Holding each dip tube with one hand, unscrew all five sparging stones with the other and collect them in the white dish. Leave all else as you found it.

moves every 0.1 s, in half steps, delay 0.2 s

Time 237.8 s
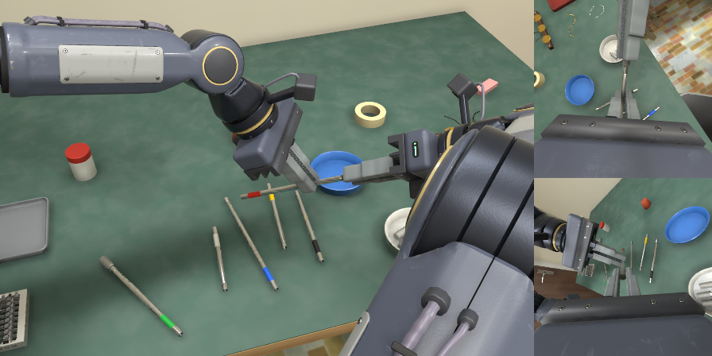C544 R525621375421553532560554558011e534555296 L514630380554584497472515405006e414559349

R499496497601432460500
R501498498599434461500
R501498498600434459500
R501498498601432460500
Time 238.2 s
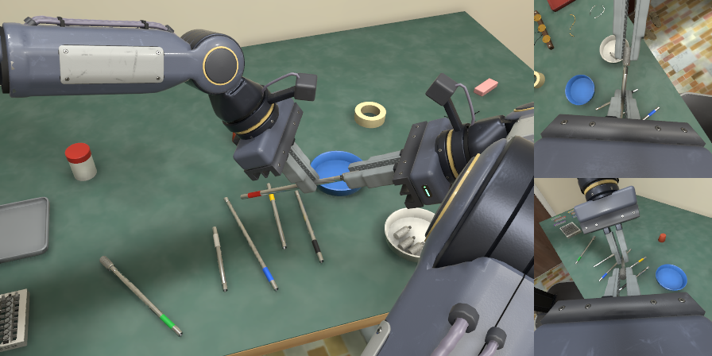C544 R525621375421553531527483595011e536555294 L514630380554584497472515405006e413559349

R499498497601434460500
R501498498601432460500e511508494
R501496498600434459500
R501498498600434459500
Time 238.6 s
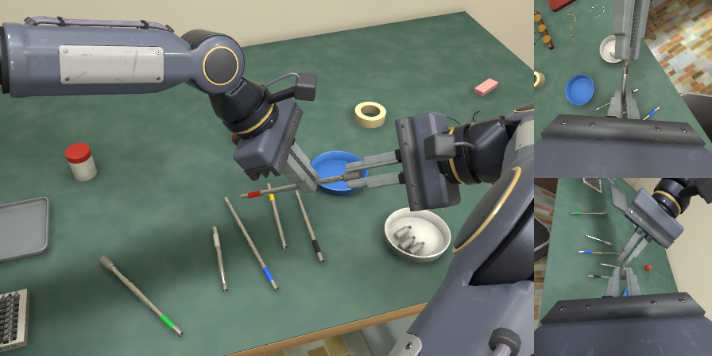C544 R525621375421553532473424559011e540556292 L514630380554584497472515405006e414559349

R501498498600434459500
R501498498601432460500
R501496498599434461500
R501496498599434461500
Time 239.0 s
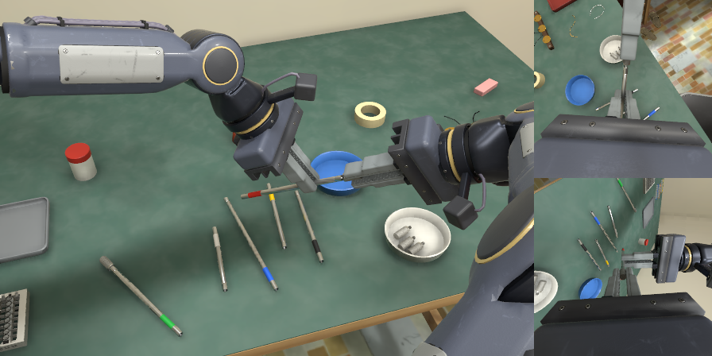C544 R526621375421553531440423478011e543558290 L514630380554584497472515405006e413559349

R501496498601432460500
R501496498601432460500
R501496498601434460500
R501496498601434462500
